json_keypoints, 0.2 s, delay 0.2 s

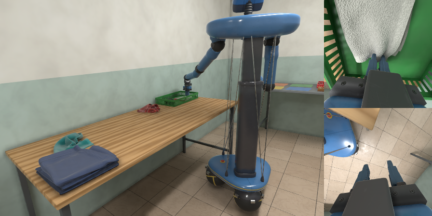R 401 -171 91, 15 4 -99, 99 -1 15, 50. L 624 456 26, 0 0 -100, 66 75 0, 11. Base. Camera -1682 547 505, 96 9 -26, 8 -100 -5
{"right": {"points": [382.7, -175.7, 209.5, 366.4, -170.7, 85.7, 435.5, -171.3, 96.3]}, "left": {"points": [624.0, 456.3, 146.1, 633.8, 467.7, 26.0, 613.4, 444.5, 26.1]}, "base": [0.0, 0.0, 0.000]}

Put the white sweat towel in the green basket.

{"right": {"points": [383.6, -175.0, 209.3, 367.2, -170.1, 85.5, 436.3, -170.6, 96.0]}, "left": {"points": [620.5, 459.7, 148.7, 631.4, 467.4, 28.7, 614.2, 447.8, 28.8]}, "base": [0.2, -0.2, 0.000]}
